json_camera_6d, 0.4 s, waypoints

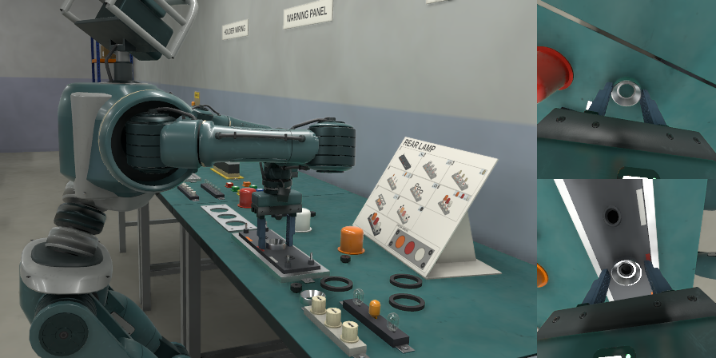R 17 150 1266, -2 98 18, -93 5 -37, 60. L 38 67 1804, -3 98 19, 85 -8 52, 48. Base. Camera 419, 2 -98 -19
{"right": {"position": [0.017, 0.150, 1.266], "rotation": [0.373, 0.173, -0.912, -0.928, 0.048, -0.370], "gripper": 0.060}, "left": {"position": [0.038, 0.067, 1.804], "rotation": [-0.528, -0.176, 0.830, 0.849, -0.080, 0.523], "gripper": 0.048}, "base": [0.000, 0.000, 0.000]}

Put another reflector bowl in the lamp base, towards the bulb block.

{"right": {"position": [0.023, 0.122, 1.237], "rotation": [0.372, 0.174, -0.912, -0.928, 0.048, -0.370], "gripper": 0.064}, "left": {"position": [0.039, 0.067, 1.804], "rotation": [-0.529, -0.175, 0.831, 0.849, -0.080, 0.523], "gripper": 0.046}, "base": [0.000, 0.000, 0.000]}
